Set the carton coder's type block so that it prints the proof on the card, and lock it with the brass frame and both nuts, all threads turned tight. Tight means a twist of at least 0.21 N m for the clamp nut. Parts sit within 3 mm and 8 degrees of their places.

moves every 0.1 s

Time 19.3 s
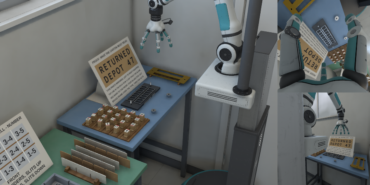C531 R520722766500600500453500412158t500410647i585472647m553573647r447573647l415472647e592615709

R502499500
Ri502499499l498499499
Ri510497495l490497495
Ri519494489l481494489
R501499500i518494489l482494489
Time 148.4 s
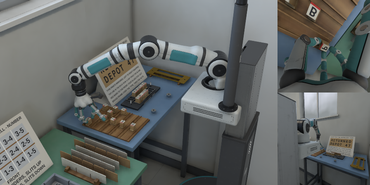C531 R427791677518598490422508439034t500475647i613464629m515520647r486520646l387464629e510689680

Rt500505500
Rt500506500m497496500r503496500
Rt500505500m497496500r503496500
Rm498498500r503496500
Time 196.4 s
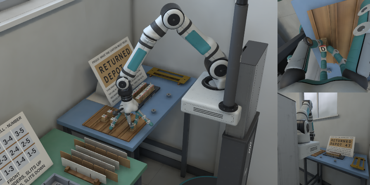C531 R487791662517598490510508599021t500482646i608465633m510514646r488516647l396466637e536646673

Ri494502505l504501503
Ri494502505m496497498l502501501
Ri494502504
Ri494502504r505494497l499500499
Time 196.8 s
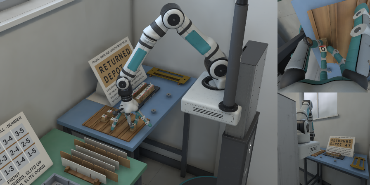C531 R487791662517598490510508599021t500482646i601467639m510514646r488516647l403469642e536646673

Ri494502504
R501497501i493502504
R501488501i493502504r505493496
R501477501
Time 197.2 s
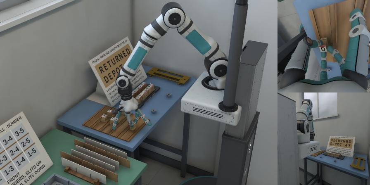C531 R487788662517598490510508599021t500482646i594470643m510514646r488516647l405469643e537645673

R501470504500496500500i495502502
R501469509500491500500
R500479517500486500500
R499490525500482499500
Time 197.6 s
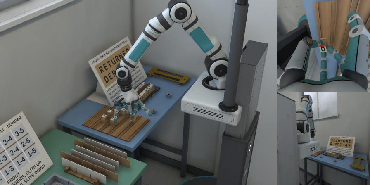C531 R487778668518598493494508600021t500482646i589471645m510514646r488516647l405469643e543640674

R499497529500481499500
R499499529500482500500
R500499529500482500500
R500499529500481500500
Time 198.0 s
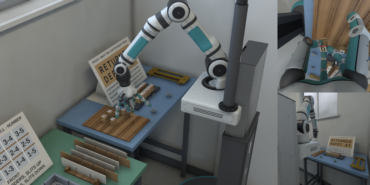C531 R486777679519598497470509595021t500482646i589471645m510514646r488516647l405469643e543641679

R500499529501481500500
R500499529501481501500
R500499529500481501500
R500499529500482500500
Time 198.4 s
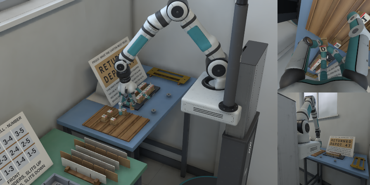C531 R485777691519598503444508582021t500482646i589471645m510514646r488516647l405469643e543641683

R499499529501482500500t500506498m495498498r505493496
R499499529501481500500
R500499529500481500500
R500499529500481500500
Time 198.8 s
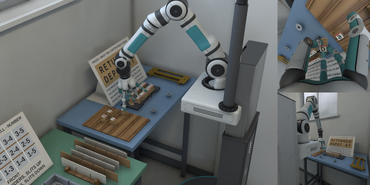C531 R484777706517598509421509561021t500482647i589471645m509514646r488516647l405469643e542641687

R500499529500482500500
R500499529500482501500
R500499529501481501500
R500499529501481500500
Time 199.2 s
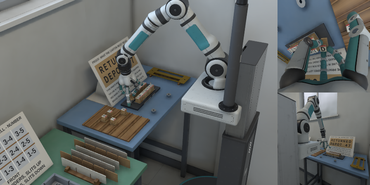C531 R484777717514598513408508539021t500482647i589471645m509514646r488516647l405469643e543642691

R500500529500482500500
R499501529500482500500
R500504526501486500500
R501506521501490500500m497498499
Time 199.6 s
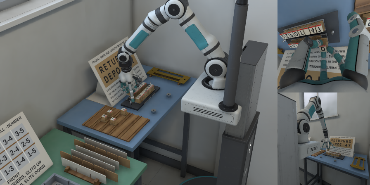C531 R483779729511598516401509515021t500482647i589471645m509514646r488516647l405469643e543643696

R500503512500495501500
R501500504
hold
hold
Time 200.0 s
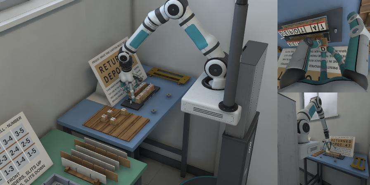C531 R483780732509598516401508510021t500482647i589471645m510514647r488516647l405469643e542644697

R501504500499498501500
R502508499498497501500
R502512499499498501500
R502514500
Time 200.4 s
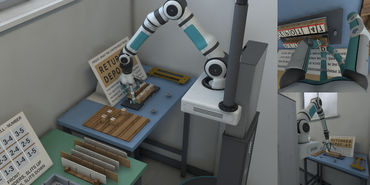C531 R483783732508599515401507507021t500482647i589471645m510514647r488516647l405469643e541645698

R501513501m497497498r506493495
R501510501
R501507500
R502505500
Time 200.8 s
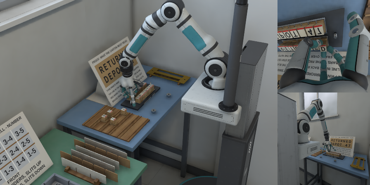C531 R483788732508599515401507507021t500482647i589471645m510514646r488516646l405469643e538648699

R502504500
R501503501
R501501501
hold
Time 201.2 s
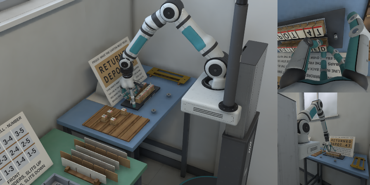C531 R483790732508599515401507507021t500482647i589471645m510514646r488516646l405469643e538648699

hold
Rt500503498m498499499r503496498l498499499
Rt500501500m500499500r500499500l499500500
Rt500499500m500501500r500501500
Rm501501500r500501500
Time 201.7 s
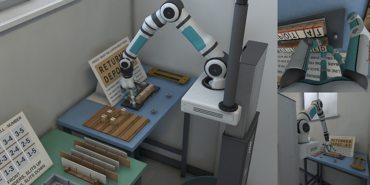C531 R483790732508599515401507507023t500481647i589471645m511514647r487517647l405470644e538648699

Rt500499500
R501500500t500498500i502499499m501502500r499501500l498499499
Rt500494499i506498497m503505500r497504499l495498497
Ri514495492m503505500l490496493
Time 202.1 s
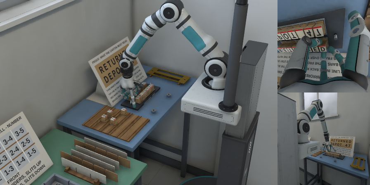C531 R483790732508599515401507507027t500478647i591471644m512516646r486518647l404469643e537648699

Ri516495490m503504500r498503500l487495490
Rt500499500i514495490r500501500l490497492
Ri510497492r501499500l495499496
Rr501499500l496499497
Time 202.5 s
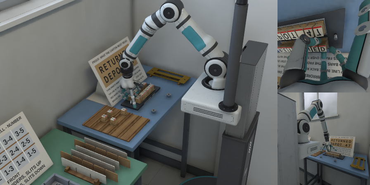C531 R483790732508599515401507507034t500475646i609465632m514520646r485521646l394466636e537648699

R501496500i504499497
R501492500
R502487501i502499499l495498495
R502483501
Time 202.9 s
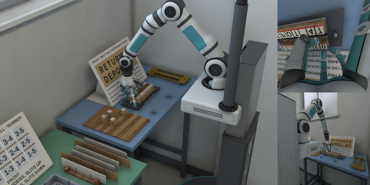C531 R483786732508599515400507507034t500475646i613463629m515520647r485520646l389464631e539647699

R504482504499503500500t500496500m503503500r497503500
R509482511499508500500t500492500m505506500r495506500
R517488522499515501500t500490500i501500499m506509500r494509500
R526496532498523501500t500489500m507510500r493510500
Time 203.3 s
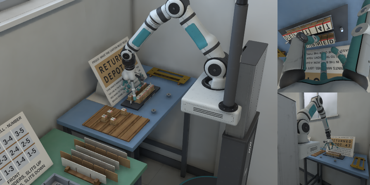C531 R488780739509599512403506524050t500466646i611464631m519527646r481526646l387463629e544643700

R532502539498529501500t500489500m507510500r493510500
R533504543498532502500t500489500i502499498m507510500r493510500
R534503543499533502500t500489500m507510500r493510500
R535502543499533502500t500489500m507509500r493510500
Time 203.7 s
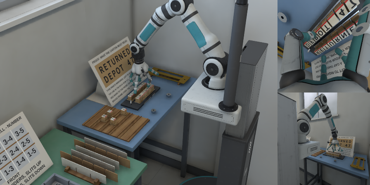C531 R502782757510599504425505566079t500452646i613463629m528538647r472538646l387463629e549644711

R535502543500532502500t500489500m507509500r493509500
R535502544500532502500t500491500m505507500r495507500
R534502543500532503500
R535502543501532503500
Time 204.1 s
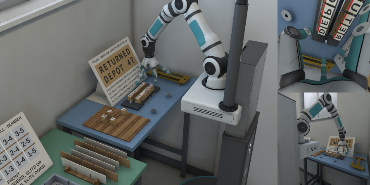C531 R517783776507600499465503594098t500442646i613463629m533546647r467546646l387463629e556646721

R535502543501532502500r499501500
R534501542501532502500
R534501542502532502500
R534501542502532502500
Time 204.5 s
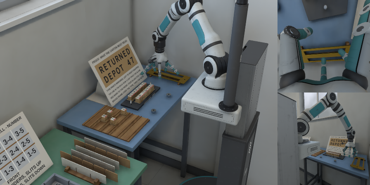C531 R530784792503600498507502600099t500442646i613463629m534546647r466546646l387463629e564649731

R533501541502531502500
R531501538502529501500
R524505529502523501500
R515511517502514500500
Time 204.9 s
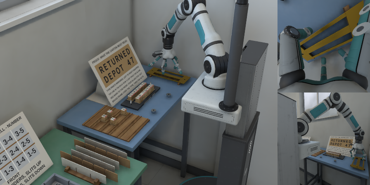C531 R543786809500600499550501586099t500442646i613463629m534546647r466546646l387463629e570654739

R507511507501507500500
R502505502501502500500
hold
hold
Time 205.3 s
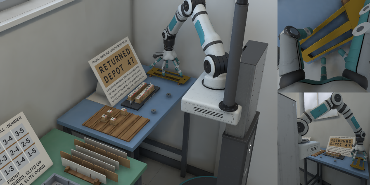C531 R544789811500600500553500585099t500442646i613463629m534546647r466546646l387463629e570656741

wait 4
R500498498
hold
hold
hold
Rt500498501i498501502m502502501r499502501l501501502
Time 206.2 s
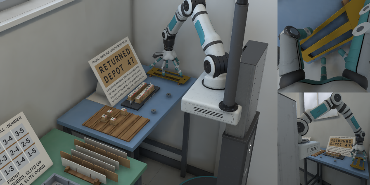C531 R544788810500600500553500585099t500442646i613463629m534546647r466546646l387463629e570656741

Rt500491502i492503506m506508502r494508502l507503506
Rt500481503i483506513m512517502r488517502l517506513
Rt500476501i477507514m515521500r485521500l524507515
Rt500480499i480506511m513519498r487518498l518505510
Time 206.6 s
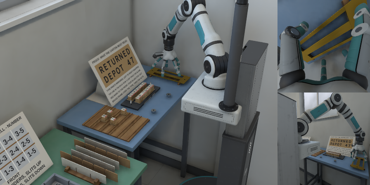C531 R544788810500600500553500585137t500423649i598468640m545562649r455562649l403469642e570656741

Rt500487498
Rt500492498l504501501
hold
Rt500500499
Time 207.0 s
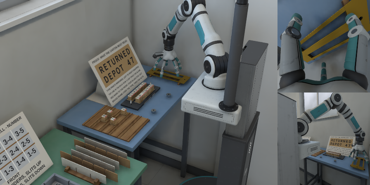C531 R544788810500600500553500585158t500409647i586472646m552573647r448572647l414472647e570656741

R502502500t500505500i496502501m499497500r502497500l503501500
R504506500501500500500t500506500i494502501m498496500r503496500l505502500
R504510500t500505500i495502500
R502512500t500501501i498501501m499499501r501499501l501501501
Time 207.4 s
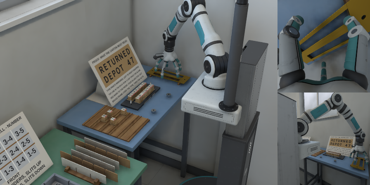C531 R545791811501600500553499585154t500415647i580474647m550569647r450568647l419474647e570657742

R501512500t500505501i493502502m496494502r504494502l506502502
R501511499t500501500i500500499m499499500r500500499l501500500
R501508499t500504499i497501499m498497499r502498499l504501499
R500505499m497496499r501499499l504501499
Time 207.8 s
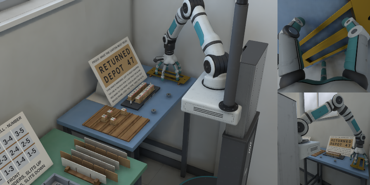C531 R545796811501600501553499585148t500418647i577475647m548566648r452566647l422475648e570660744

R500503499t500503500i497501500m499499499r502497500l502501499
Rt500503500i496501500m498498499r502496500l503501499
Rt500504500i496501500m498498500r502497500l503501500
Ri496501500m498497500r502497500l504501500
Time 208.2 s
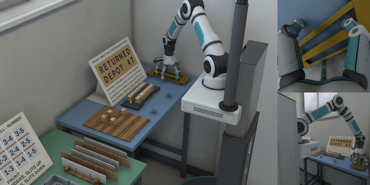C531 R545797811501600501553499585139t500422647i573476647m545563647r455562647l427476647e569661745

Rt500503500i496502500m498496500r503497500l504502500
Rt500503500i496502500m498497500r503497500l504502500
Ri496502500m498497500r503497500l504502500
Rt500503500i496502500m497497500r502496500l504502500
Rt500503500i495502500m497497500r502496500l504502500
Rt500503500i495502500m497497500r502496500l505502500
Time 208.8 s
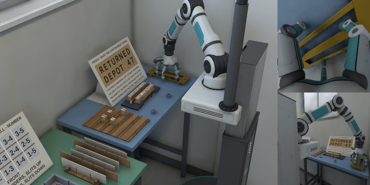C531 R545797811500600501553499585127t500427647i569477646m542558647r459557647l432477647e569661745

Rt500503500i495502500m498496500r503496500l505502500
Rt500503500i495503500m498496500l505502500
Rt500503500i495503500m498496500r503496500l505503500
Rt500503500i495503500m497496500r500501500l505503500
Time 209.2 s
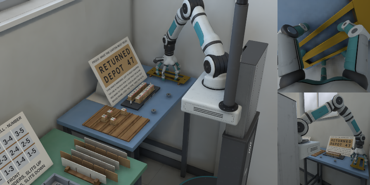C531 R545797811500600501553499585119t500431647i564478646m539554647r461554647l436478646e569661745

Rt500503500i495503500m500501500r499501500l505503500
Rt500504500i495504501l505503501
Rt500504500i495504501m501501500l505503501
Ri495504500l505503500
Rt500503500l504503500
hold
Ri496504500l504504500
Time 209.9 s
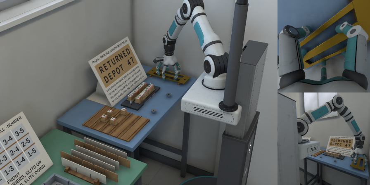C531 R545797811500600501553499585116t500438647i559479646m539555647r460555647l441479647e569661745

Rt500501500i495504500
Rt500501500
Rt500502500l504504500
Ri496504500
Ri496504500
Rt500502500l504504500
Rt500504500i496504500
hold
Rt500499500i496504500l499502500
Rt500499500i500502500l500502500
Rt500504500i494504500m496494501r504494501l506504500
Rt500510499i488507499m492489500r508489500l513506499
Rt500512498i484508498m490485499r510485499l517508498
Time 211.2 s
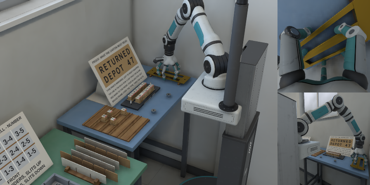C531 R545797811500600501553499585112t500441647i556479646m539554647r461554647l444479647e569661745

Rt500512498r509486499l513508498
Ri493508499l506508499
Ri497508500m493485500r507486500l502508500
Rm494485500r506485500
R501498500i497509500l502509500
R502493501500499500500
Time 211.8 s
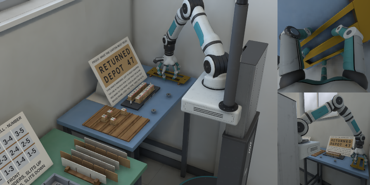C531 R545797811500600501553499585109t500443646i548480646m536553647r463554647l452480646e569661745

R502487501
R503479500501497501500i498509499m495483499r506484499
R505473496501494500500
R507469491500489500500i498510499r505483499l502510499
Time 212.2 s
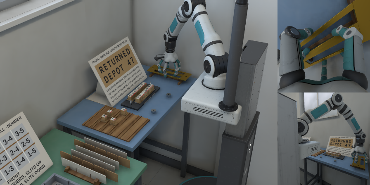C531 R546791811500600501549499587109t500443646i548480646m536554647r463554647l452481646e571656742

R507471486500484500500
R501478481500482500500m496483499r504484499
R493485476500481500500
R485489473500481500500i498511499m497483499r504483499l502511499
